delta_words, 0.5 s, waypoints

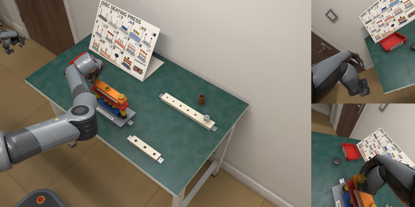R -288 1041 967, -1 100 0, 3 0 100, 25, tips 17 23 123, 25 65 125, 6 65 125, -13 40 67. L -691 1018 1139, 1 100 0, -48 0 -88, 19, tips 17 -22 108, 26 -70 109, 6 -44 75, -13 -40 67. Base. Camera 1222, 0 79 62, 100 0 0

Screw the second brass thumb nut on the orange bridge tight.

R near 1 close 19t504536487i498480493m500485493r500500495 L near 1t500500500i500500500m500500500r500500499 B500500500
